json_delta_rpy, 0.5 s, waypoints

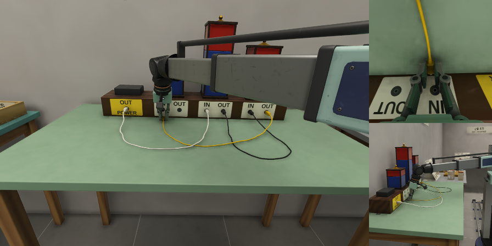R 497 -766 20, 0 -29 -96, 100 1 0, 13. Camera 430 -9 310, -3 -92 -39, -100 2 3

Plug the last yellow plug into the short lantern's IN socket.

{"arm": {"position": {"x": 4.3, "y": 15.9, "z": 30.0}, "rotation": {"roll": 0.1, "pitch": 0.0, "yaw": -0.9}, "grip": 0.00}}
